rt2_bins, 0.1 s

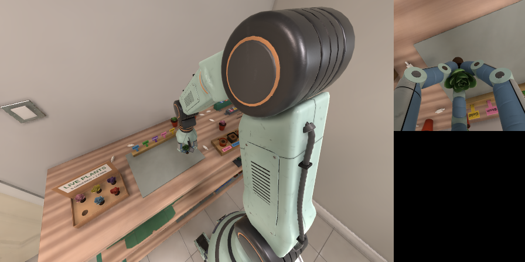R 393 -6 996, 3 4 -100, 74 67 5, 6, tips 0 -11 146, 9 5 146, -10 5 146. Base. Head -33 46. Camera 39 166 1534, 58 -38 -72, -55 -84 0

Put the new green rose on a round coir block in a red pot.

0 127 109 128 128 128 130 255 128 128 128 128 128 128 128 128 128 128 128 128 128 128
